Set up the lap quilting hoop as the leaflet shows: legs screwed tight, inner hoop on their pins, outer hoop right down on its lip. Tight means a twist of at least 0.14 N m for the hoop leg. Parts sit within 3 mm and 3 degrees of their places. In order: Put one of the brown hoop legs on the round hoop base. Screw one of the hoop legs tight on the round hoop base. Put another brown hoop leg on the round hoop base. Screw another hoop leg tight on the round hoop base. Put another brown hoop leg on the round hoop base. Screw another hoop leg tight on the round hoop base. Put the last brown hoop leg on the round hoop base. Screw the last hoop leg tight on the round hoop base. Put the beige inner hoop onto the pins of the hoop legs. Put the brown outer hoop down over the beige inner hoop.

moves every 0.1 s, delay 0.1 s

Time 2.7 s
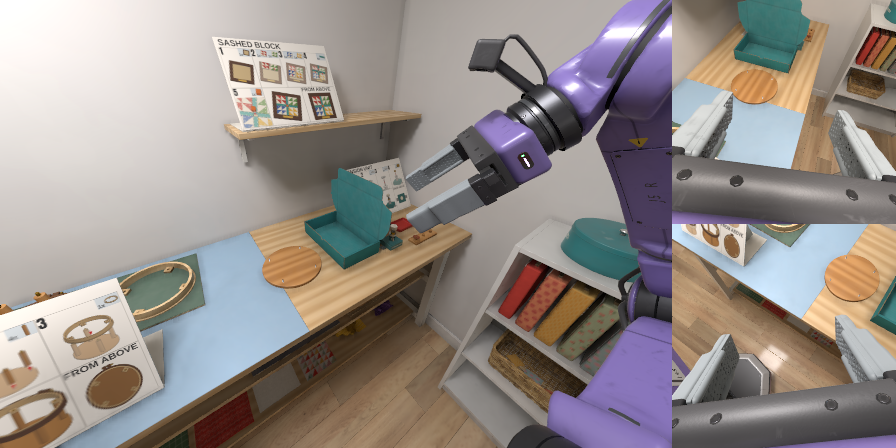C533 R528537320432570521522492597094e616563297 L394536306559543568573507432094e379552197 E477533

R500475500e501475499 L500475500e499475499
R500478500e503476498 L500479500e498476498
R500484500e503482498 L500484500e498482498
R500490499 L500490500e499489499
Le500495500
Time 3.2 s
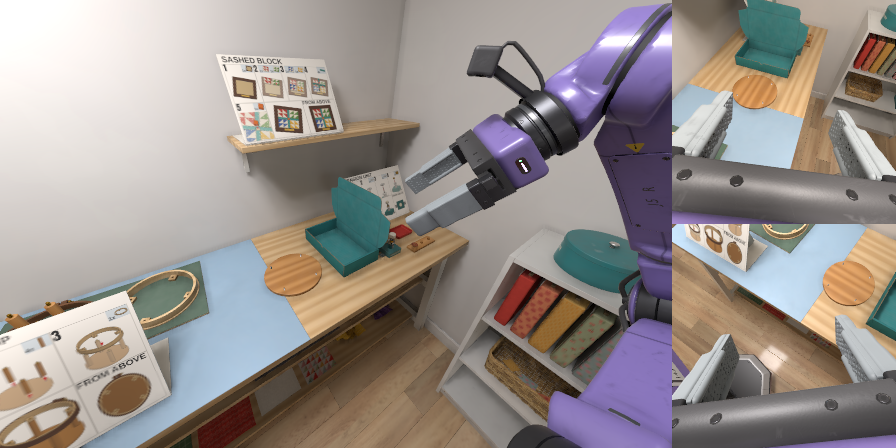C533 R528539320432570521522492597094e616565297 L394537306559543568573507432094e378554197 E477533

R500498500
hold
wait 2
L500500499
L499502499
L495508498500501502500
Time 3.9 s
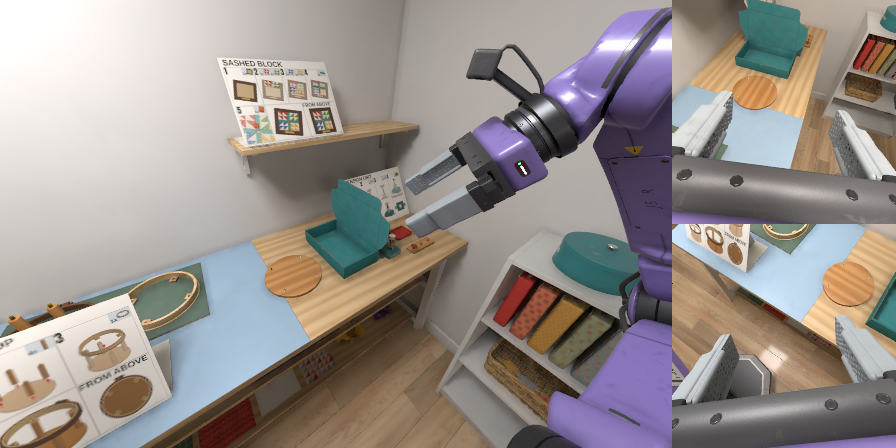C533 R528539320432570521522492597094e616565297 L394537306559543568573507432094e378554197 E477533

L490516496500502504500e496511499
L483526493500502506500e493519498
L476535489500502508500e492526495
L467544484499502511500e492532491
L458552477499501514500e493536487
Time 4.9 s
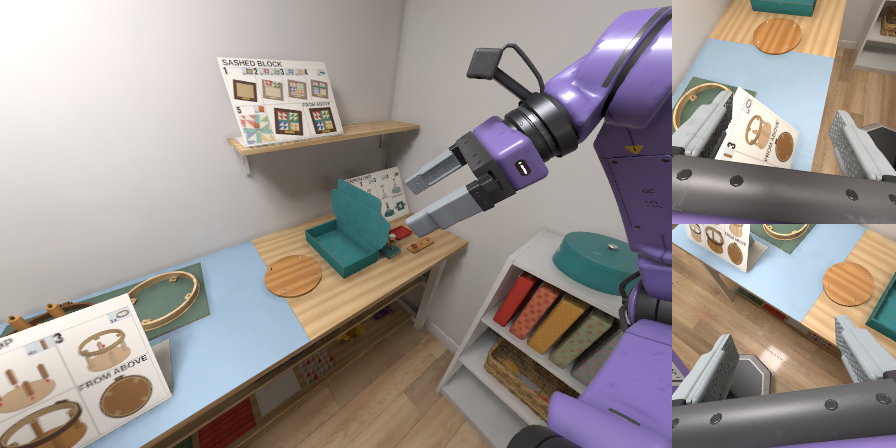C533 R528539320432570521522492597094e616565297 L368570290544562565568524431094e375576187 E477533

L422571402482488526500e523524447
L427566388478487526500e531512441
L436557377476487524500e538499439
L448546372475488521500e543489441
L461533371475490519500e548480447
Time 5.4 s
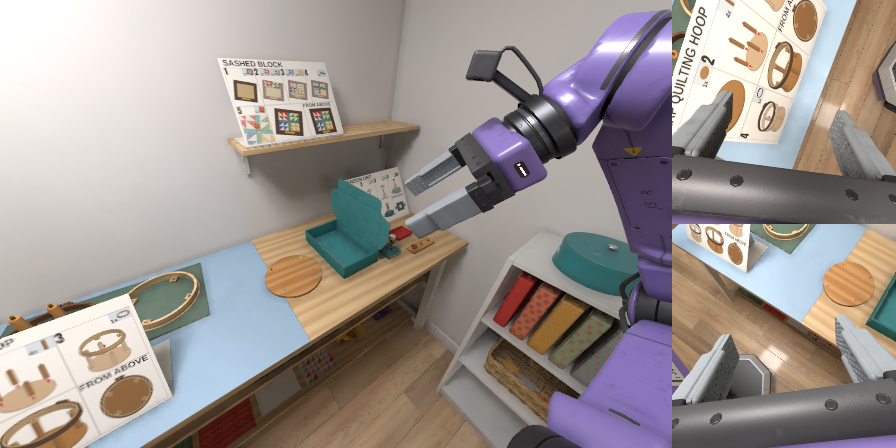C533 R528539320432570521522492597094e617565297 L338599250508586551569532435094e386586165 E477533

L473521375475492517500e551471452
L483507381475493516500e551465460
L490495392476495515500e549460469
L496484405477497513500e546457478
L499478420478499512500e541457486
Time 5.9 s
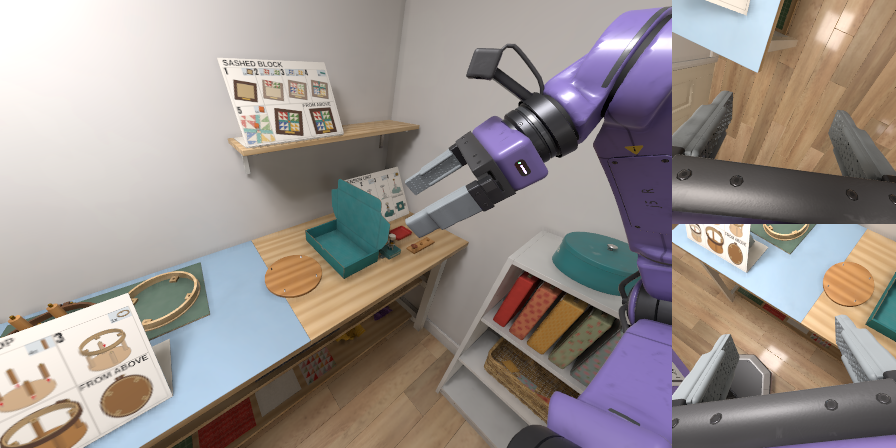C533 R528539320432570521522492597094e616565297 L327608199482597519570526433094e406575146 E477533

L501475435480500510500e533461493
L502476450483500508500e527468497
L502480465488500505500e519477499
L502487479492500503500e512486500
Le506493500
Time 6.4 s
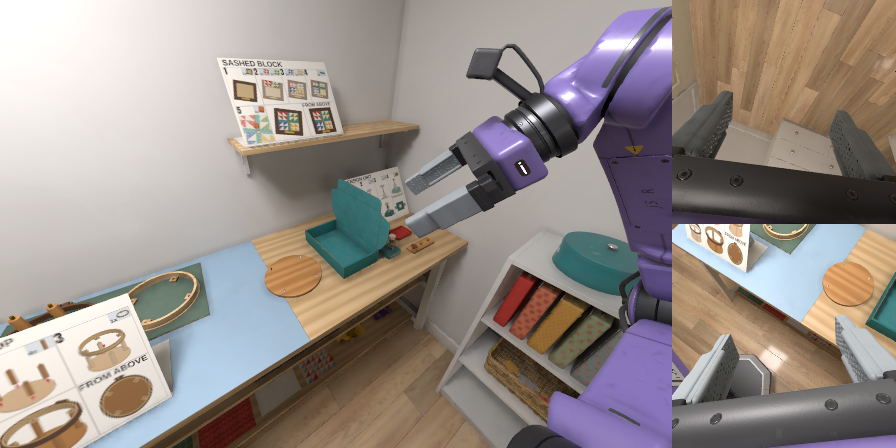C533 R528539320432570521522492597094e616565297 L327598172469595493567517428094e420560143 E477533

hold
hold
hold
B502500505
L500500500 B508500516
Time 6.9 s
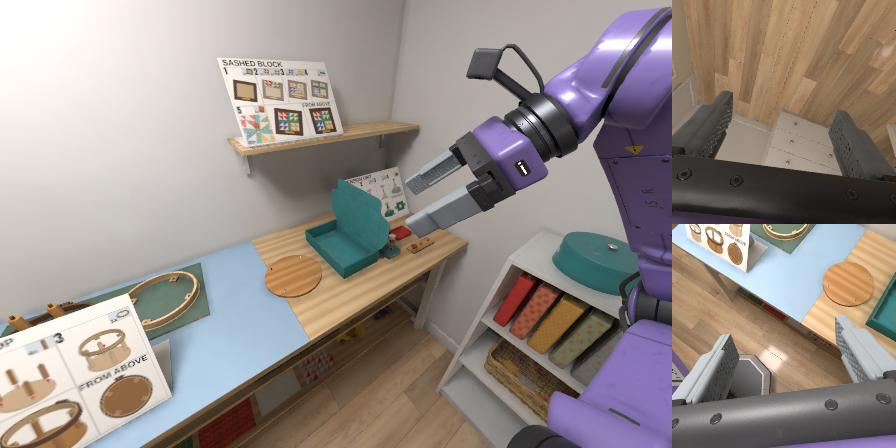C533 R528539320432570521522492597094e616565297 L328597170468594489567515427094e422558143 E477533

B516500531
R497501503 L498501501 B523501545
L498501502 B529501557
R496501503 B533502565
B536502570
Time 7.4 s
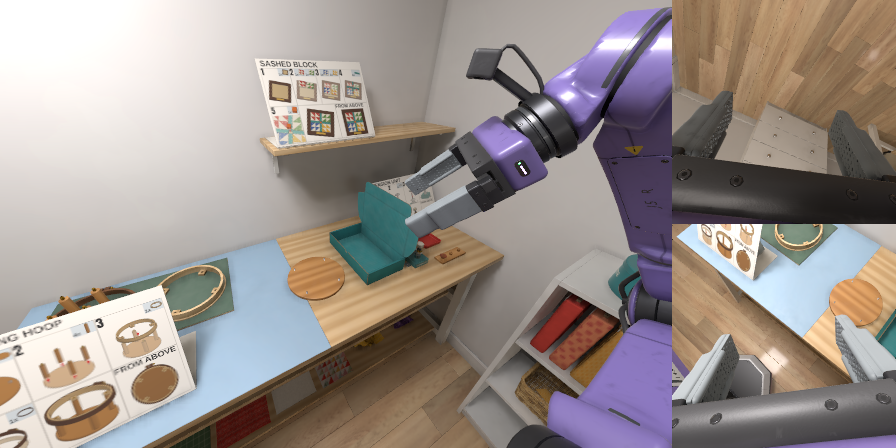C533 R528539320432570521522492597094e616565297 L328597169467594489567515427094e421559143 E477533

L500500498 B537503573
B536503572
B534502568
B531502559
B527502551
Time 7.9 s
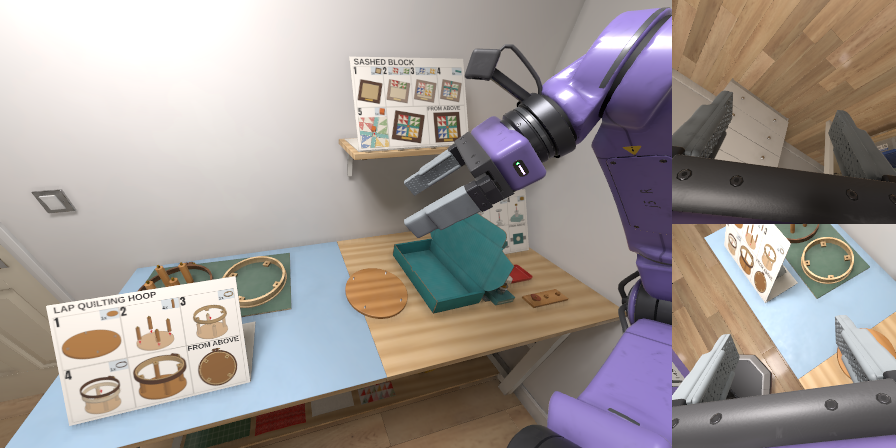C533 R528539320432570521522492597094e616565297 L328597169468594489567515427094e422559142 E477533

L500500499 B521501539
B513501524
L501499500 B506500511
R504499497 L501499500 B503500499
B504500488
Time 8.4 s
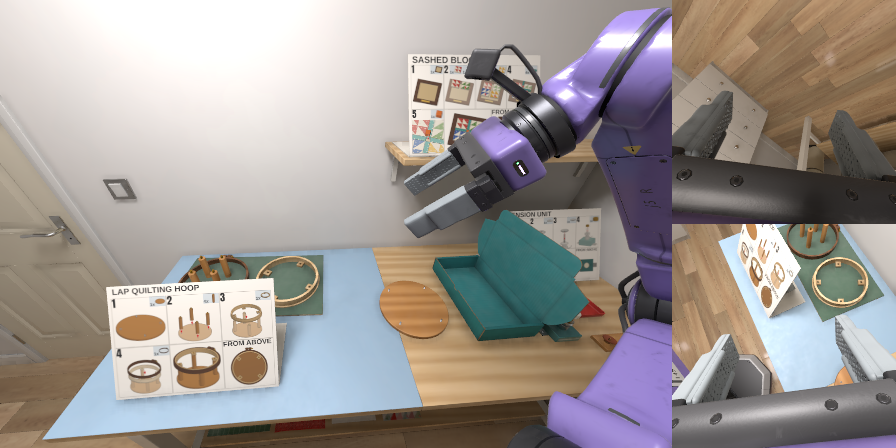C533 R528539320432571521522492597094e617565296 L328597169468594489567515427094e422558142 E477533

B507500478
B511500468
R499501503 L499500504 B514500459
B517500451
B520499443
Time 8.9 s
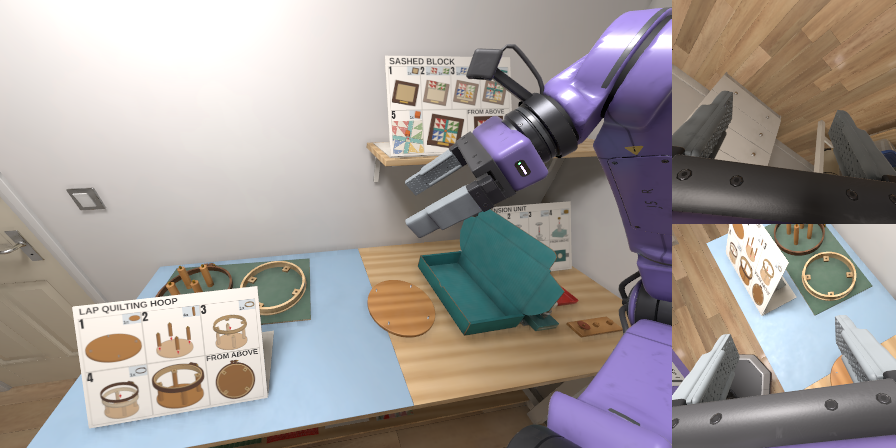C533 R528539320432570521522492597094e616565297 L328597170468594489567515427094e422558143 E477533

R502500500 L501499501 B523499436
L500500502500501500500 B525499431
B526498426
B528498420
R501500500 B529498419
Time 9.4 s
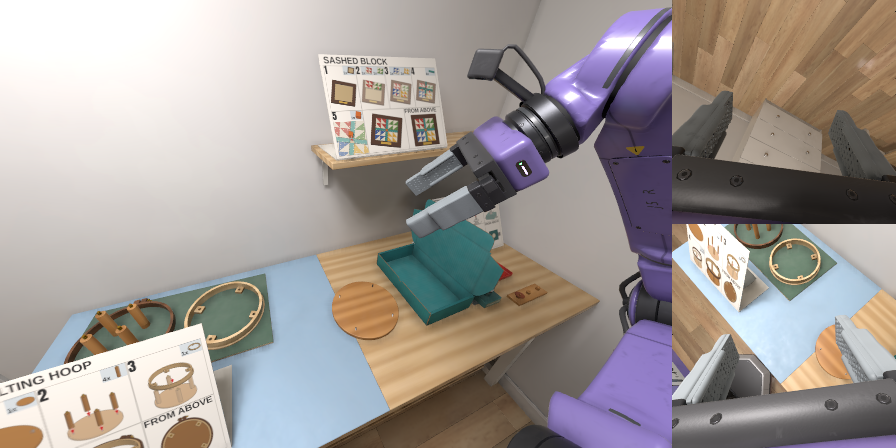C533 R528539320432570521522492597094e618565295 L328597170468594490566515427094e419558147 E477533

L501499501 B529498418
B529498416
B529498417
B529498419
B528498422
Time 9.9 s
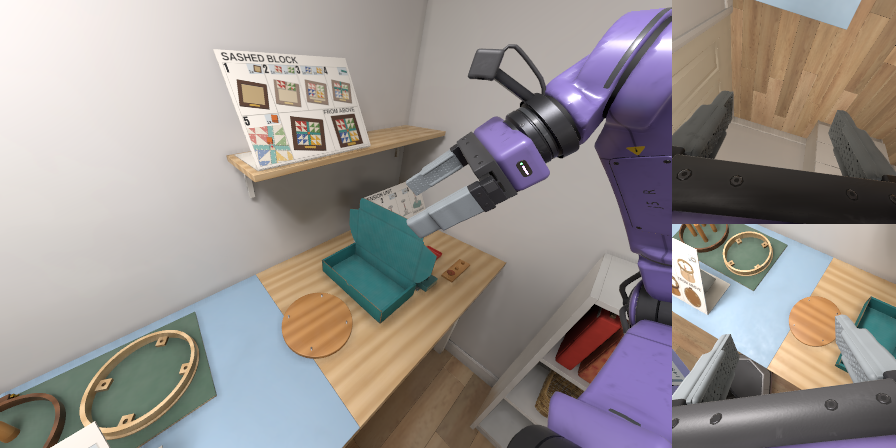C533 R528539320432570521522492597094e617565297 L327597171468594490566515427094e421558143 E477533

B526498427
L501499499 B524498432
B522498439
B520498447
L501500498 B517499455
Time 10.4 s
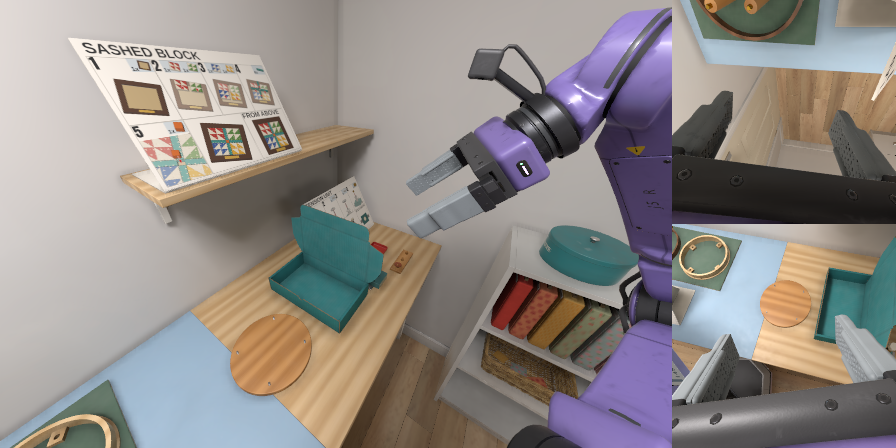C533 R528539320432570521522492597094e617565296 L327597170468594490566515427094e421558143 E477533

B513499464
B510499472
R500499498 L501500497 B507499481
B504499490
L501500497
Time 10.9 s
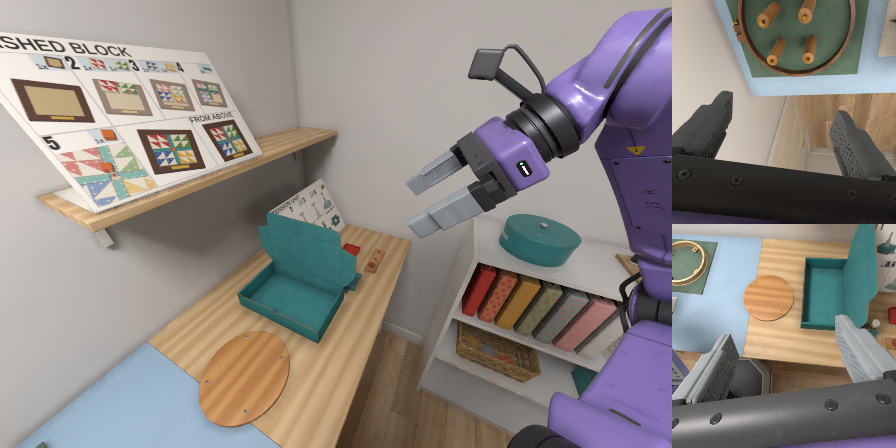C533 R528539320432570521522492597094e616565296 L328597170468594489566515427094e421558143 E477533

R499500499 L500500498500499500500
hold
hold
R500500501
hold
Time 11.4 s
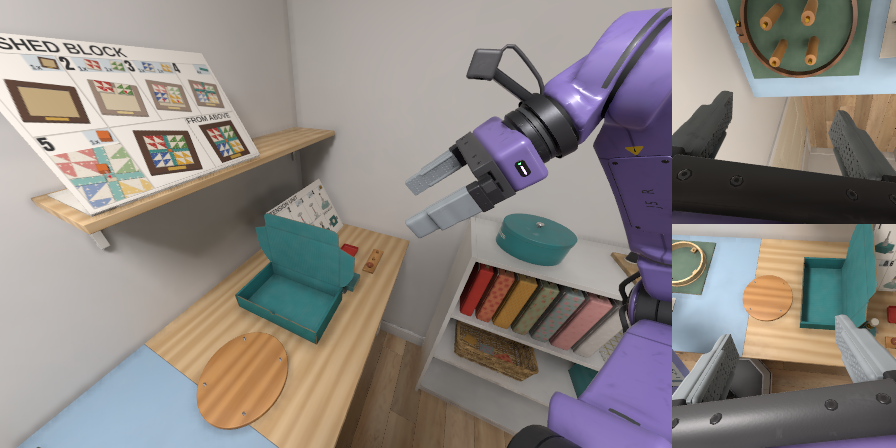C533 R528539320432570521522492597094e616565297 L328597170468594489567515427094e422558143 E477533

hold
hold
E502501
E516504
E541511
E573519
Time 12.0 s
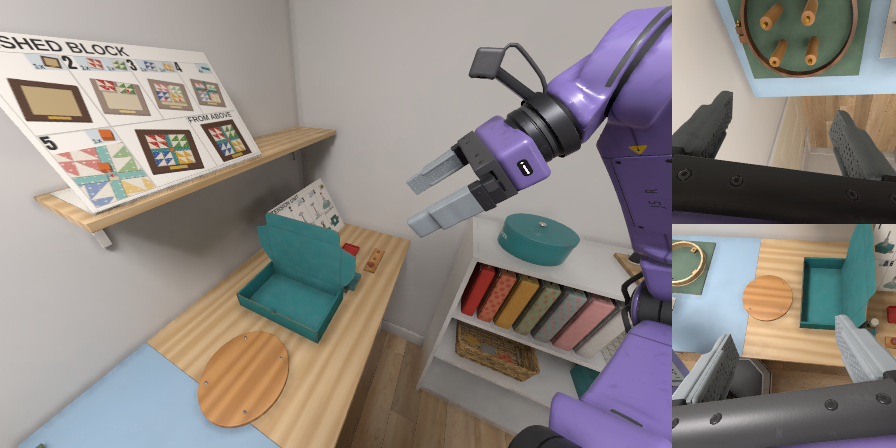C534 R531538319433570523525492596094e619565293 L326597176467594490565515425094e419558146 E479533

E604527
E629533
E647537
E655539
E654539
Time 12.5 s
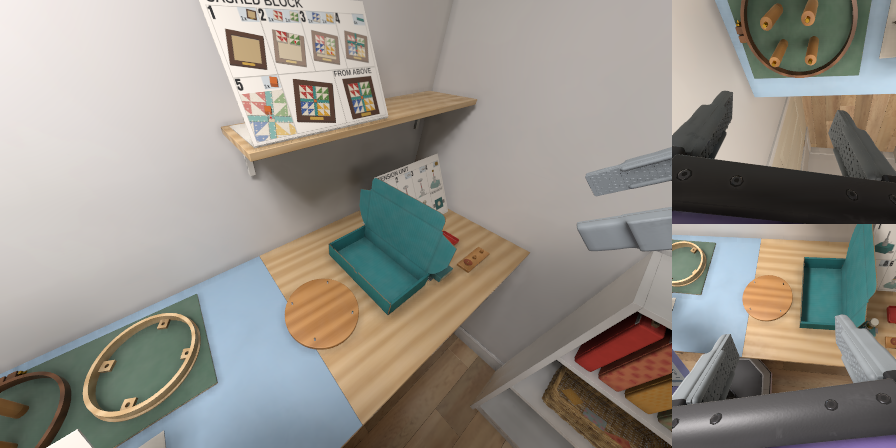C543 R579535288459570558576492564094e635562215 L328593289468594511509515402094e387555211 E514542

E643537
E624532
E596525
E562516
hold
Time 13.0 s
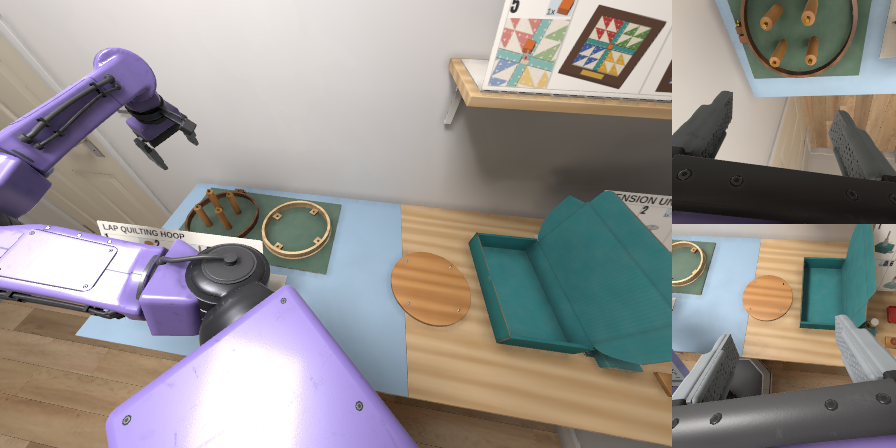C552 R599532231503570571600492505094e599558140 L401590385481594528447515416094e399551287 E552552

hold
hold
hold
hold
hold
R500501501500500500460 L500501500500500500460
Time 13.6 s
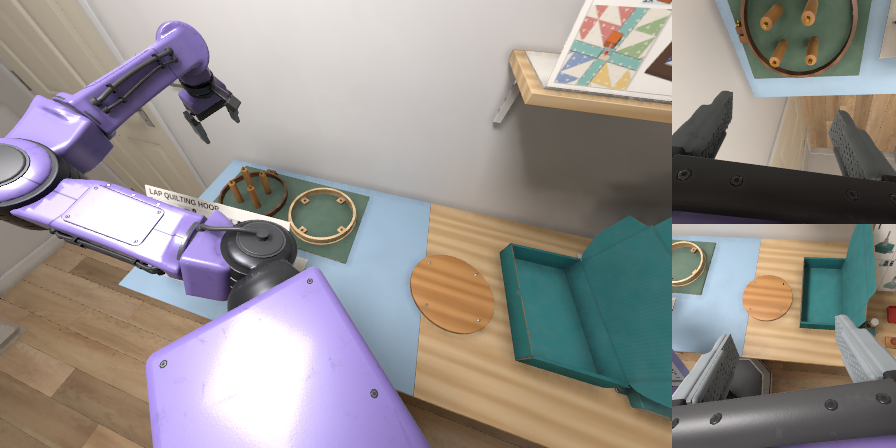C554 R598531221511570570599492493094e588558130 L419589396484594530438515423094e406551299 E558554

R502506504500502502460 L501508500498502500460e497511503
R503514509500504503460 L501517499497504499472e495520506
R506526517501508506460 L503531500494507498500e495524508
R508536525501512509460 L503544499491509497500e496523509
R511546531502515511479 L504556499489511497500e498522512
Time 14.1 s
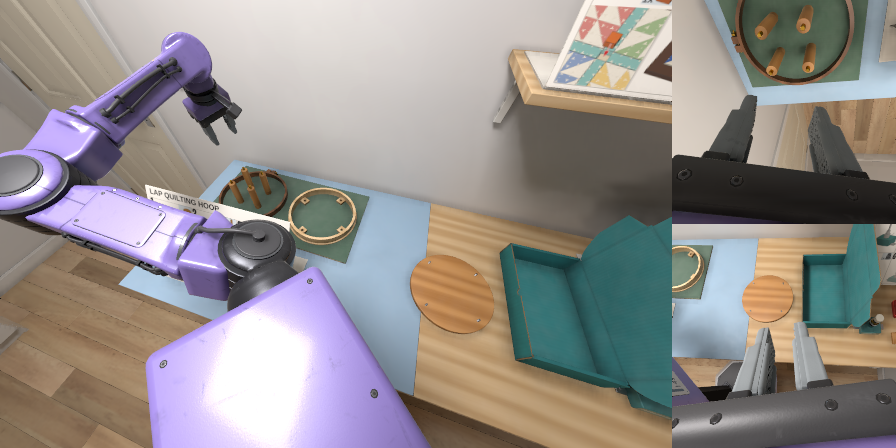C554 R599537225511571570599496488012e588559130 L419596396487595527435512425052e405556300 E558554

R512552535502516513500 L505563499487513497500e499523514
R511556537502517513500 L505567498487514496500
R511556538502518514500 L506567498487515496500
R509557539502518514500 L505563498487514496500
R508557540502518514500 L504556498489512497500
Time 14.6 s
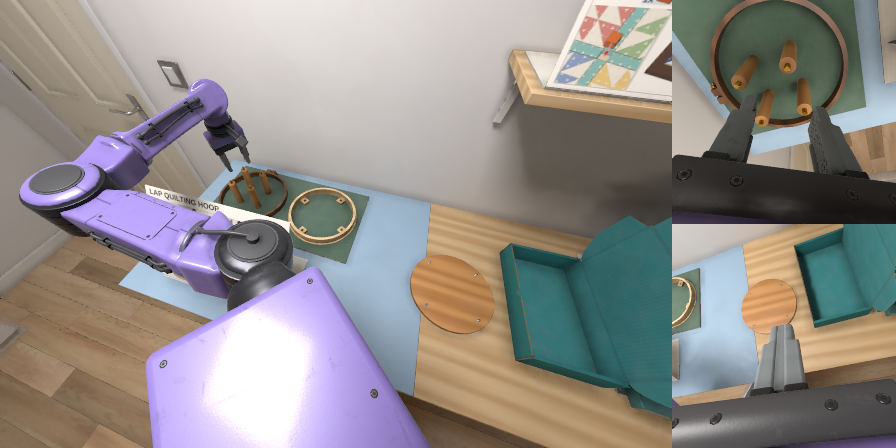C554 R604558239515572568592515465000e590562130 L421622395496599511422504438052e405565306 E558554

R507557540502517513500 L503543498491509498500
R506556541502517513500 L502531498494507499500
R504555541502517513500 L501517499
R502555541502518513500
R499556541502518513500e525499535
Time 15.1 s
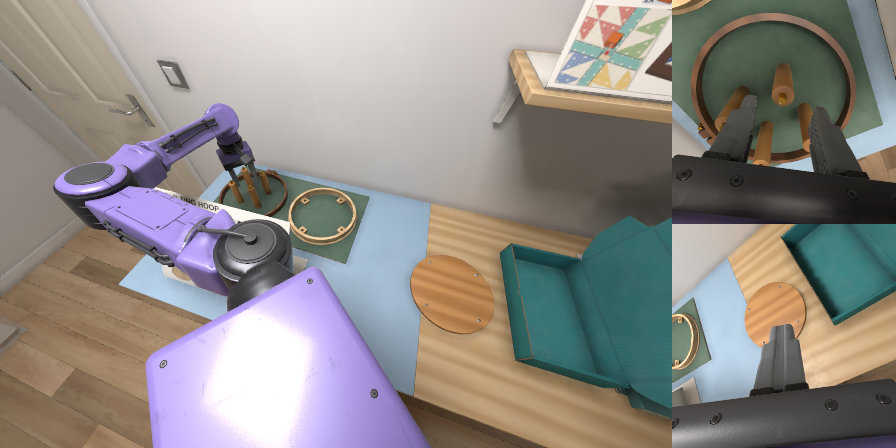C554 R606582256517574565576532444000e596561138 L422637395500600500415500447052e406569313 E558554

R496557540502518514500e524499538
R492559537502518514500e523503539
R488560533503519515500e520504539
R485561528503520515500e519510538
R482562525503520515500e517512540
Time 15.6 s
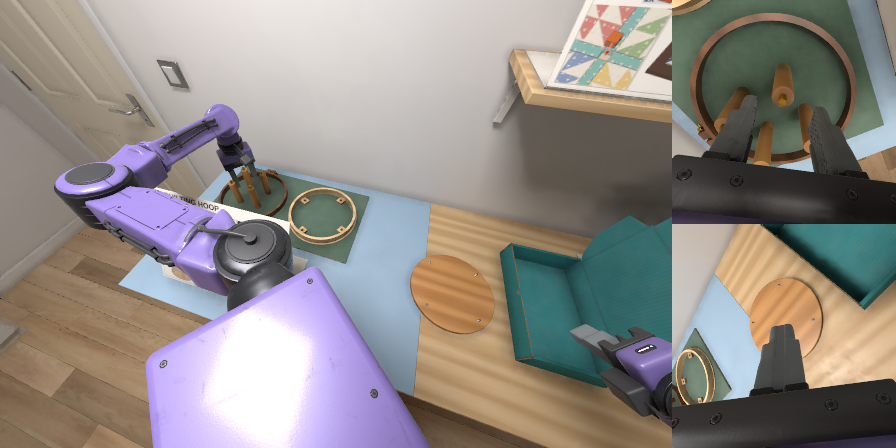C554 R603606272518576562551547428000e606560153 L422638395500600500415500447052e406570313 E558554

R479562521502520515500e516519539
R478563519502520515500
R476563517502520515500
R476563515502520515500
R474562513502520515500e506537534 Le500501500
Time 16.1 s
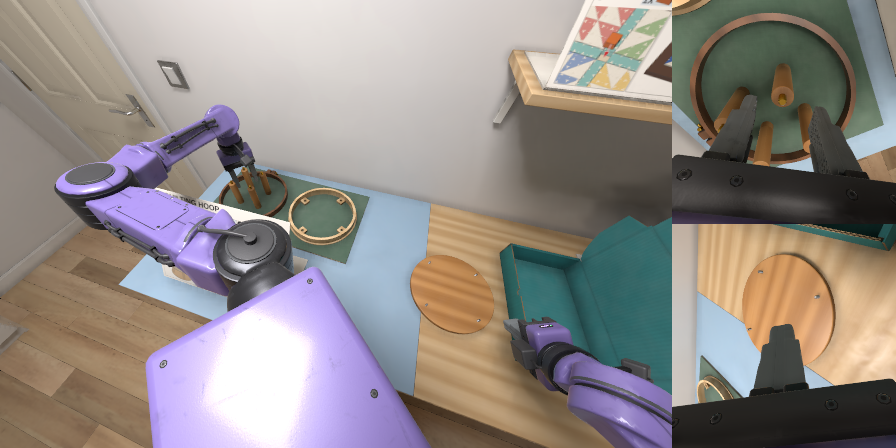C554 R595632280518579558517556419000e612568170 L422638395500600500415500447052e406570313 E558554

R474561511502519515500
R475557509502518514500
R477551508502516512500
R481540506502513510500
R486529504501509507500
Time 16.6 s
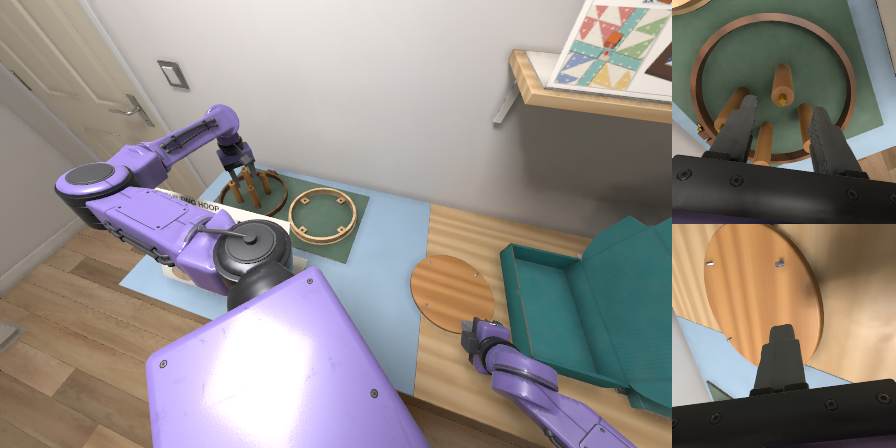C554 R584655284517582555485558420000e613582183 L422638395500600500415500447052e406570313 E558554

R493517502501506504500
hold
hold
R500500500
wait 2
L502506499
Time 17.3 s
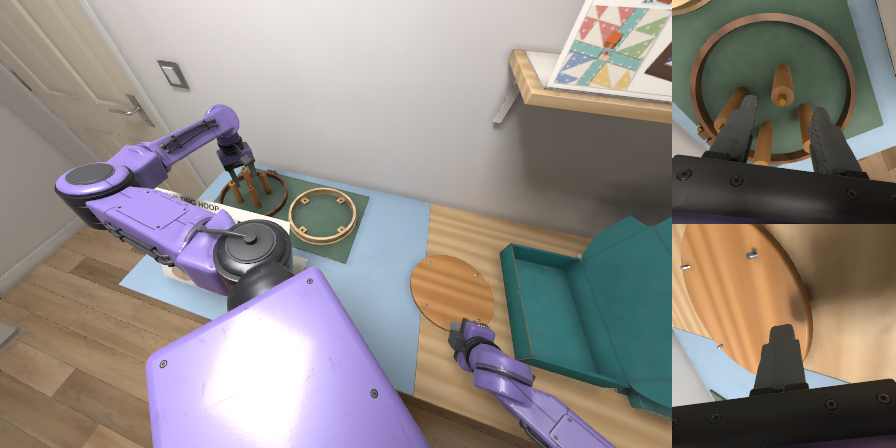C554 R582661285517582555477557422000e612588186 L422638395500600500415500447052e406570313 E558554

L503512498499500499500
L504522498
L503530499
L501534499
L500532499
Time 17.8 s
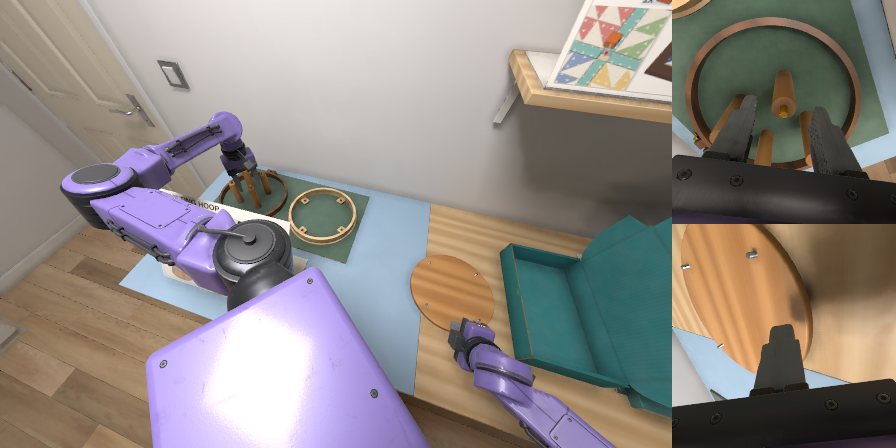C554 R582661285517582555477558422000e612588186 L423644394500600499415500447052e407571314 E558554

L500526499
L500520499
hold
L500506500
hold
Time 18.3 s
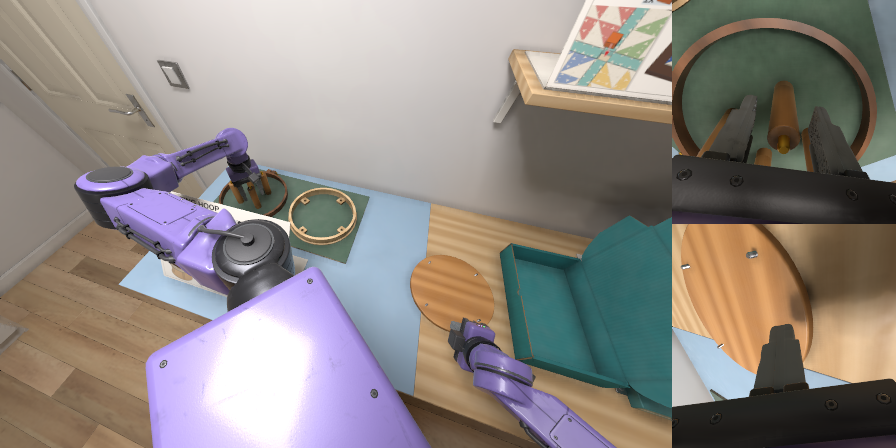C554 R582661285517582555477557421000e612588186 L423654394501600499415500447052e408574316 E558554

L500500500501500500460
L500500500501500500460
L500499500500500500460
L500500500500500500490
R500501500e499504499 L500498500500500500490
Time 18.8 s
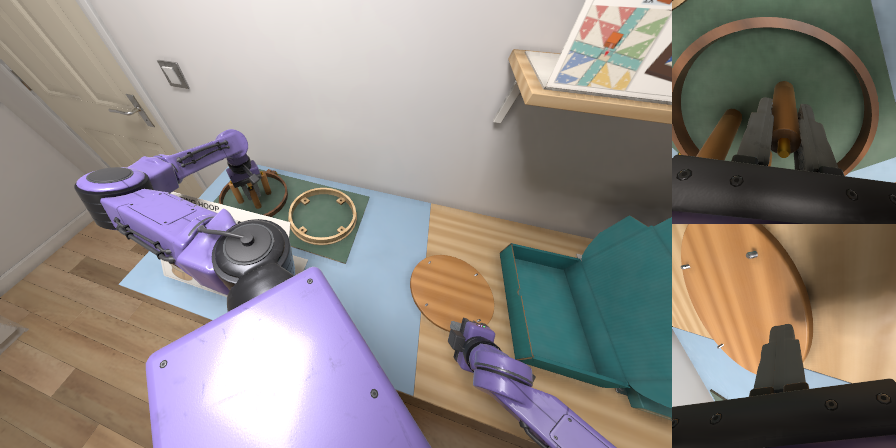C554 R582661285517582555477557422000e612588186 L423655394501600500415500447024e408574316 E558554

R501504504 L500492500500502500490
R502508507 L501483499500503500500e498499496
R502511508500500501500 L506471496501506501500
R502512507 L515464492503509501500
R502512504 L530467484506513502500
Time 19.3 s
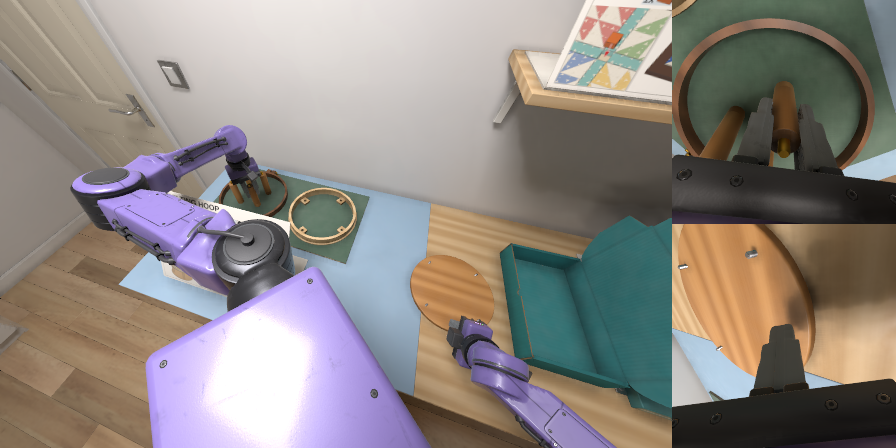C554 R582663287516582555477557421000e611590187 L423650394500600500414500449024e407573314 E558554

R501512501 L544475476508514503500e492491477
R500511500 L554482471510515503500e493494478
R500509500 L558485469510515503500e494498481
R501506500 L560487471510516502500
L562489472510516501500
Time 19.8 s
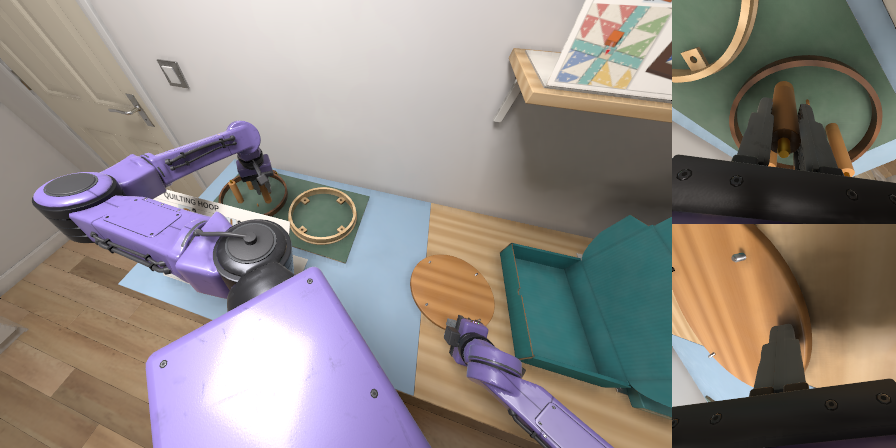C554 R582667288516582555476557421000e611592189 L440639385497599512406501467024e404569306 E558554

L564491475509515501500
L567493477507515500500
L569494479506515499500
L569495481506515498500
R500504500 L569495483505515497500
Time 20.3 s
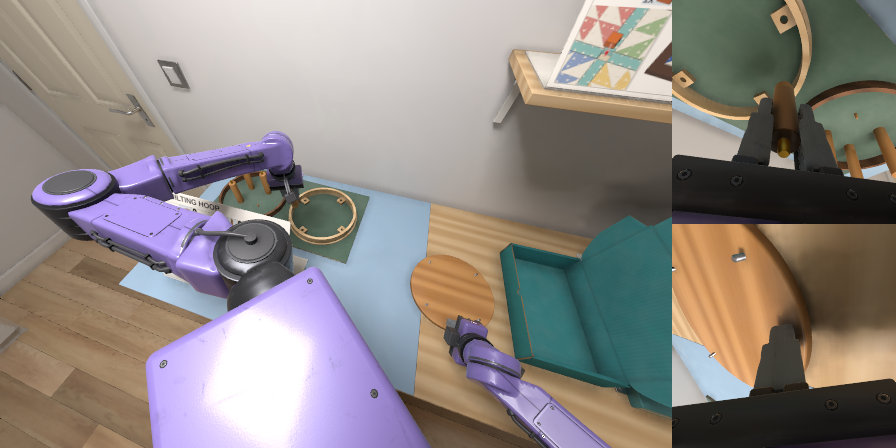C554 R583668288516582556477558422000e611593189 L470636375500597526400502491024e406568311 E558554

L569496485504515497500
L570497485503515497500
L571498485503515496500
L570499483502515496500
L569499480502515496500
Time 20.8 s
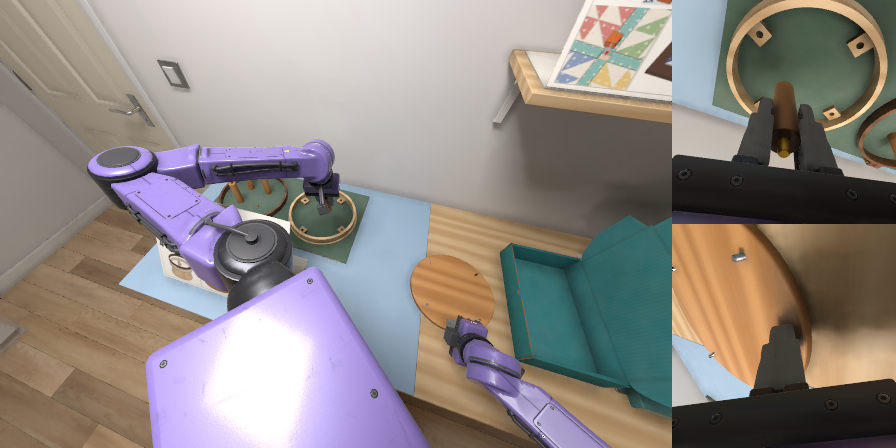C554 R583668288516582555477558422000e611592189 L496634369509595530401506510024e413570326 E558554

L567499475501515497500
L565499471500515497500
L563499466499516498500
L560499461499516498500
L556499456498516499500
